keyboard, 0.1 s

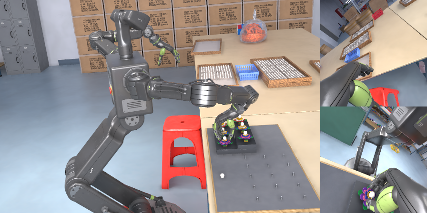R 218 742 1527, 0 100 0, -94 0 34, 24, tips 15 27 124, 21 67 125, 3 66 125, -13 67 121, -28 69 109. L 1 561 2230, 0 100 0, -98 0 -21, 96, tips 15 12 123, 21 -106 124, 4 -106 125, -13 -107 122, -28 -104 102. Base. Camera 815, -3 35 94, 100 9 0

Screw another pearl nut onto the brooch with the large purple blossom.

R> d1 q2 x1 L> w1
